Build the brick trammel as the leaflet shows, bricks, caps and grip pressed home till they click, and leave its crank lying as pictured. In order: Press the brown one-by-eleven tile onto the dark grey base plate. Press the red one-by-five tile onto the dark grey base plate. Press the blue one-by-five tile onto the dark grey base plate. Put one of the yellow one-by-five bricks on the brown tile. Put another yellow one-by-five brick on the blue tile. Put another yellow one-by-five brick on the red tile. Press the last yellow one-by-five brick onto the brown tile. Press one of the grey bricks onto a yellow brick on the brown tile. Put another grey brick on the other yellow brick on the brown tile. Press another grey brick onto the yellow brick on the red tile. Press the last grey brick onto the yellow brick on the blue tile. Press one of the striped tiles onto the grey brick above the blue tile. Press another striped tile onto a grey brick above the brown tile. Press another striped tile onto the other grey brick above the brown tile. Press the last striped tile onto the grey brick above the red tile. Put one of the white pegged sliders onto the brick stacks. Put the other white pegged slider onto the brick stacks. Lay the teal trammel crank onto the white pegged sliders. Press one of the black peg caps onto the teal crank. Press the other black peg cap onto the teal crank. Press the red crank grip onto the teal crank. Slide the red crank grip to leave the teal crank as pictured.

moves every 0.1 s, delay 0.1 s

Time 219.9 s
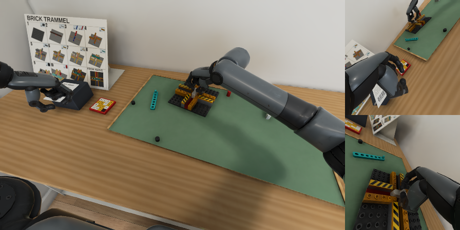C547 R524603380492599509442488580000t517535607i525555609m506544565r487542558e592569283 L406585336500600501436500423007t517470608i525437609m506457575r487460566e387513233

R501501501
R500502500
hold
hold
hold
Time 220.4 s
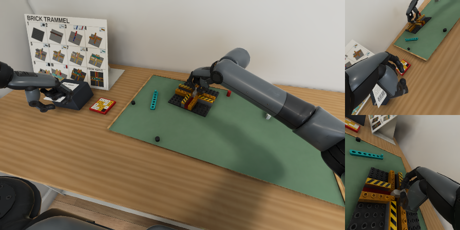C547 R524604381492599510442487580000t517535607i525555609m506544565r487542558e591570283 L406585336500600501436500423007t517470608i525437609m506457575r487460566e387513233

Rt501502499i500498499
Rt500499500i500499500
Ri500501500
Rt500498500i500502500
Rt500498500i500503500
Rt500497500i500503500
Rt500496500i500506500m500499504r500499503
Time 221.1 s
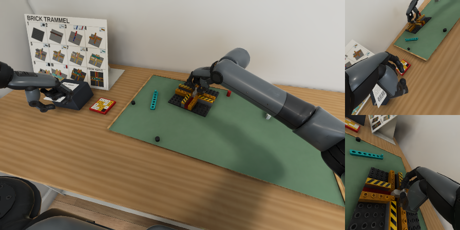C547 R524604381492599510442487580001t517533607i525557609m506544565r487542558e591570283 L406585336500600501436500423007t517470608i525437609m506457575r487460566e387513233

Rm500500506r500499505
Rm500499507r500498506
Rm500500506r500499505
Rt501500501r500500504
hold
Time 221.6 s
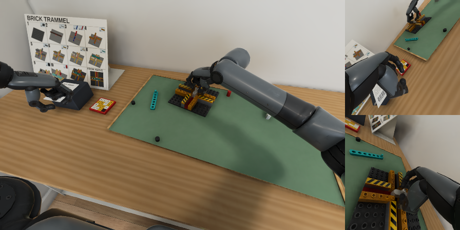C547 R524604381492599510442487580007t517530607i525563609m506543573r487540565e591570283 L406585336500600501436500423007t517470608i525437609m506457575r487460566e387513233

R500495500
R500487500m500500501
R507483496
R521486491e518491490
R537491485500499500500
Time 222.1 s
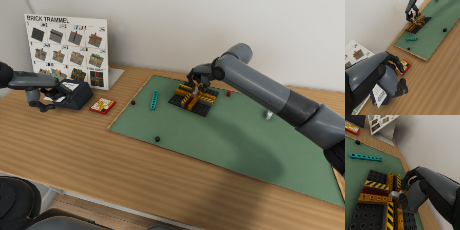C547 R525599381492599510442487580007t517530608i525563609m506543575r487541566e593568283 L406585336500600501436500423007t517470608i525437609m506457575r487460566e388513233

R549496479
R555499477499499500500
R556500477
R557500476500499500500
R557500476500499500500
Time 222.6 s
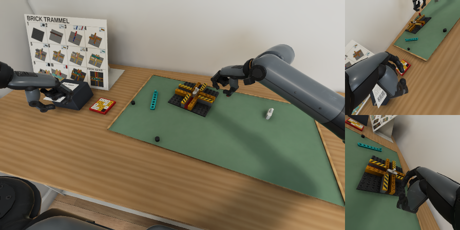C547 R555597369492599510441487580007t517530608i525563609m506543575r487541566e613566263 L406585336500600501436500423007t517470608i525437609m506457575r487460566e387513233

R557499477e522490465
R557500477499499499500e519488466
R554501477500498499500
R550503479
R540505484
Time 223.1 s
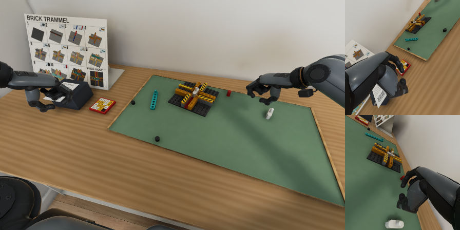C547 R583597357493599510439487578007t517530608i525563609m506543575r487541566e621562248 L406584336500600501436500423007t517470608i525437609m506457575r487460566e387513233

R526509490
R513508495
R505504498
hold
hold
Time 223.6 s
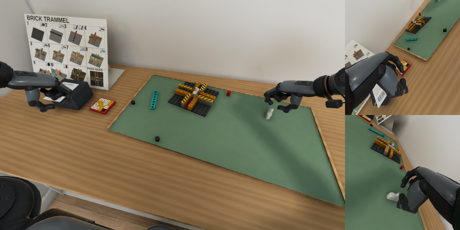C547 R596600351493599510439488578007t517530608i525563609m506543575r487541566e623561241 L406584336500600501436500423007t517470608i525437609m506457575r487460566e387513233

R500506501
R500512502
R500513502499501500500
R500511501
R500508500500500500500
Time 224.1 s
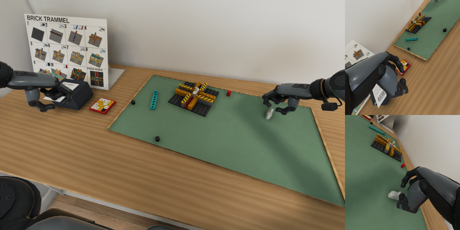C547 R596604352493599509439488578007t517530608i525563609m506543575r487541566e623563242 L406584336500600501436500423007t517470608i525437609m506457575r487460566e387513233

R500506500
hold
hold
hold
Rt500505500i500495500
hold
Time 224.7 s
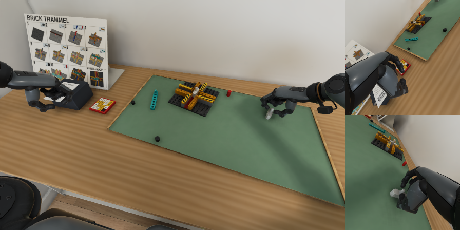C547 R596607352493599509439488578007t517530608i525563609m506543575r487541566e623564242 L406584336500600501436500423007t517470608i525437609m506457575r487460566e387513233

Ri500495500
Rt500503500i500495500
Ri500495500
Rt500500499i500499500
Ri500499498m500500499
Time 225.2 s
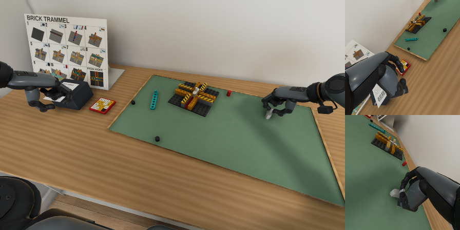C547 R596607352493599509439488578000t517535608i525556609m506543575r487541566e623564242 L406584336500600501436500423007t517470608i525437609m506457575r487460566e387513233

Rt501502497i500498497m500500497r500500497
Ri500497498
R500498499t501504498i500497499m500500497
R499493499500502500500t500503500m500500497r500500497
R498486500500506500500m500500497
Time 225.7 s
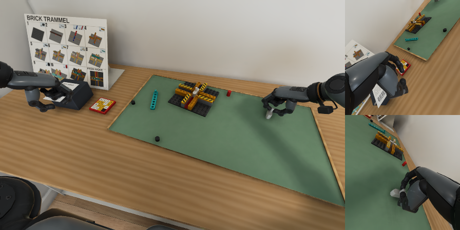C547 R596607352493599509439488578000t518535606i525555608m506543572r487541564e623564242 L406584336500600501436500423007t517470608i525437609m506457575r487460566e387513233

R493476502500513500500i500497499m500500497r500500497
R484466505500522500500t501503499m500500497r500500497
R470468510500528499500m500500497
R456480514500531499500
R447491518500533500500t501504499i500497499m500501498r500501499
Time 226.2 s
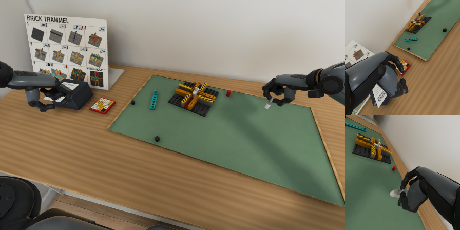C547 R588593355497599511466489593000t517535607i525555608m506544567r487541559e624558242 L406584336500600501436500423007t517470608i525437609m506457575r487460566e387513233

R444497520500534500500
R444499519501534500500
R444500519501534500500
R444500519500533499500e447505561
R443501519500533499500e437498559
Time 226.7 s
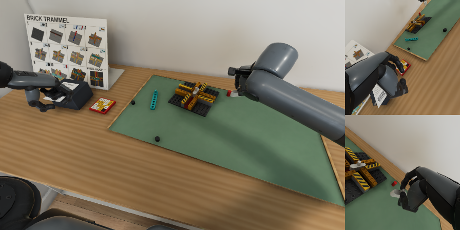C547 R559590365503599511528488595000t517535608i525555609m506545565r487542558e609566268 L406584336500600501436500423007t517470608i525437609m506457575r487460566e387513233

R448504517500531499500
R456507514500527499500
R470511509500518500500
R487516504501508500500
R499515501
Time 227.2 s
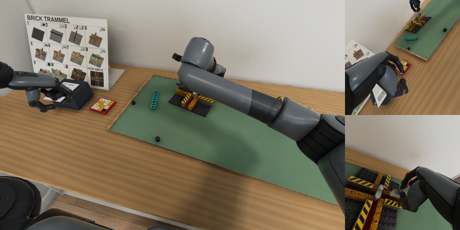C547 R533594373509599508572488568000t517535608i525555609m506545565r487542558e577567291 L406585336500600501436500423007t517470608i525437609m506457575r487460566e388513233

R501508499
R500502499
hold
hold
R503502500500505500500
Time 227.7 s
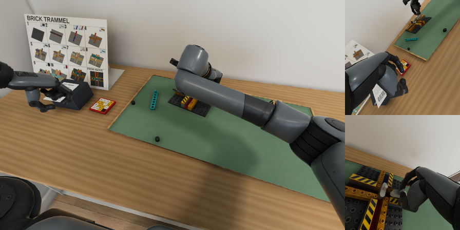C547 R533598373509599509573487568000t517535608i525555609m506545565r487542558e577568291 L406585336500600501436500423007t517470608i525437609m506457575r487460566e388513233

R505504500500510501500
R502504500500507501500
R500504500
R500504498
R500503497
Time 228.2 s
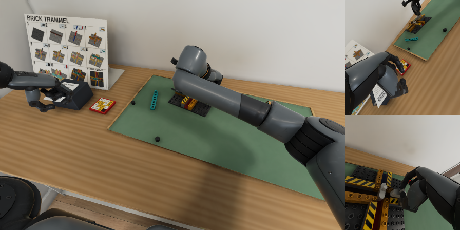C547 R534599373509599508579488561000t517535608i525555609m506545565r487542558e575569291 L406585336500600501436500423007t517470608i525437609m506457575r487460566e388513233

R499504499
R499506500
hold
hold
hold
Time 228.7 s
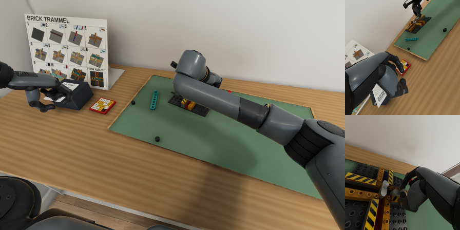C547 R534602372509599508579488561000t517535608i525555609m506545565r487542558e575570290 L406585336500600501436500423007t517470608i525437609m506457575r487460566e388513233

R500503500
R500505500
R500506500
R500504500
R500502500
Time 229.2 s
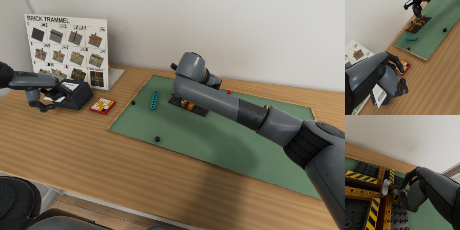C547 R534604373509599508579488561000t517535608i525555609m506545565r487542558e575571290 L406585336500600501436500423007t517470608i525437609m506457575r487460566e387513233

hold
hold
Rt501501499i500498499 L507502504500502500500t500503500i500497500
R500500500t500500501i500499500 L516505509500505500500
Rt500499500i500501500 L528509517500509500500i500497500
R500498500t500498500i500502500 L538511523500512500500
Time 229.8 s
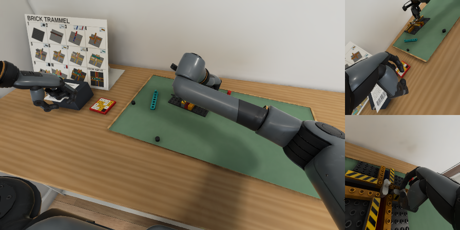C547 R534604373509599508579488561000t517535608i525556609m506545565r487542558e574571290 L409586338500600501433500425010t517472607i526435609m506457575r487460566e386514236

R500492500t500498500i500503500e501493502 L546513527500514500500
R503484498500499500500t500497500i500503500 L550515529501515500500
R513481491499494500500t500496500i500506500m500499504r500499503 L552515530501515500500
R524482482499489501500m500500506r500499505 L552515530501515500500
R538489472499484502500m500500506r500499506 L553515530501515500500
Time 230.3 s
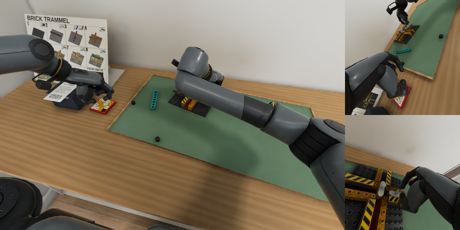C547 R536598371509599508576488564004t517532608i525560609m506544566r487541559e579569289 L434593352500600500416500445012t517473608i526434609m506457575r487460566e381523261

R547496465498480501500i500501500m500500505r500500505e563503458 L553514530501515500500
R550496462498478501500m500500504e563498448 L553514530501516500500
R550493462497478502500r500500502e557493441 L551514530501516500500
R549491462497478502500e550487435 L548511528500514500500
R549490462497479501500e542480431 L543507525501512500500
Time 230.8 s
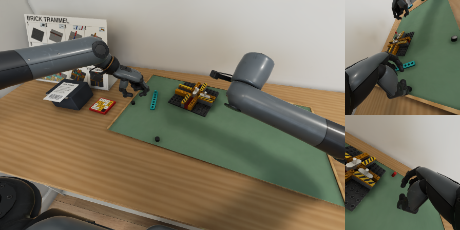C547 R560594353504600507548492587008t517529608i525563609m506544574r487541566e610569265 L463602369500600500404500472012t517473608i526434609m506457575r487460566e389543293

R550490462498479501500e533472426 L531507517501509500500
R549490462498479501500e524459422 L517509509501506500500
R548490462497479501500 L507506504501503500500
R546490464497479500500 L501502501
R543490467498480500500
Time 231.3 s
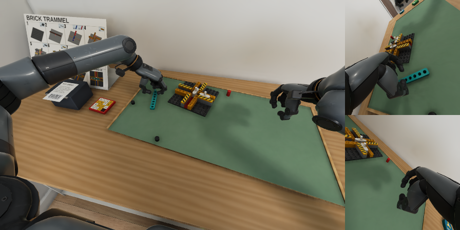C547 R587588332500600504510496599008t517529608i525563609m506544575r487540566e626549225 L478606378500600500401500488012t517473608i526434609m506457575r487460566e401550306

R540491470498482500500 L499500500500500500500
R531491478498487500500
R521493486499492501500
R512498492
R505500497500499500500
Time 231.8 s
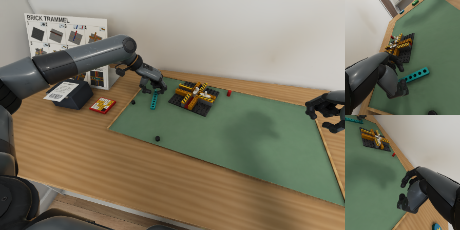C547 R605584318500600501481499598008t517529608i525563609m506544575r487540566e615518206 L478606378500600500401500488012t517473608i526434609m506457575r487460566e401551306

hold
hold
L500507498t500502500i500498500
L501513496
L501514497
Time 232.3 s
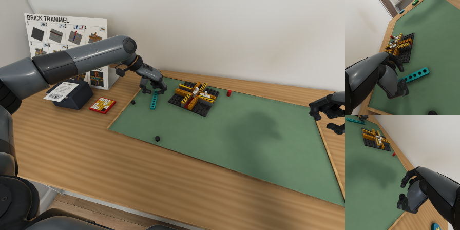C547 R606584317500600501480499598008t517529608i525563609m506544575r487540566e615517206 L478607377500600500401500488012t517473608i526434609m506457575r487460566e401551306

L500511498e498499499
L500508499
L500505500
L500504500
hold
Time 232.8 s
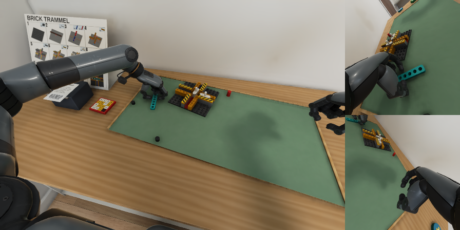C547 R606584317500600501480499598008t517529608i525563609m506544575r487540566e615517206 L478613376500600500401500488014t517475608i526432609m506457575r487460566e401552306

hold
hold
L500499500500499499500t500495500i499505500
hold
Li500505500
Li499505500
